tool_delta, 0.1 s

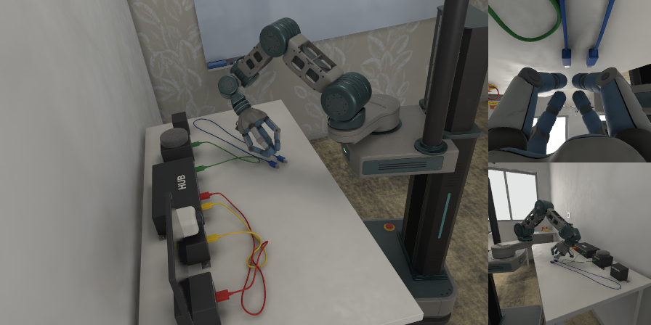R -2 714 1076, 47 70 -54, 86 -51 9, 19, tips 0 -18 158, 18 0 157, 0 19 158, -21 0 158. Base. Camera 778, -8 57 82, 99 13 0

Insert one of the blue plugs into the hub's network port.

R504497506500500500493t500503499i497500498m500493497r506500497 B500500500
